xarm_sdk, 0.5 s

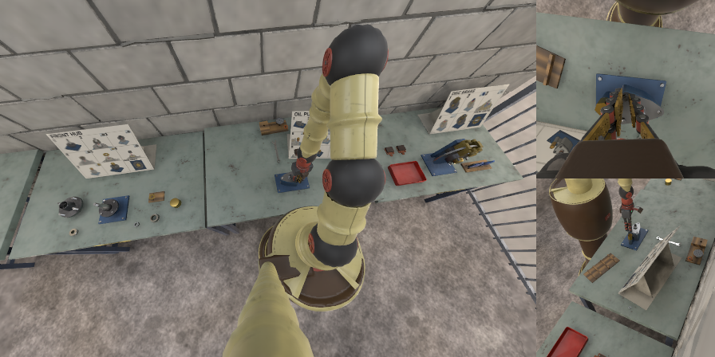R 382 -24 101, -1 0 -100, -18 98 0, 12. Base. Camera 33 184 1024, 37 -5 -93, -12 -99 0
arm.set_servo_cartesian([381.9, -23.8, 100.8, -179.9, -0.7, -169.5])
arm.set_gripper_position(78)
base.move(0.0, 0.0, 0.0)

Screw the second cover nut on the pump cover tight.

arm.set_servo_cartesian([383.0, -22.7, 101.2, -179.9, -0.5, -136.5])
arm.set_gripper_position(175)
base.move(0.0, -0.2, 0.0)
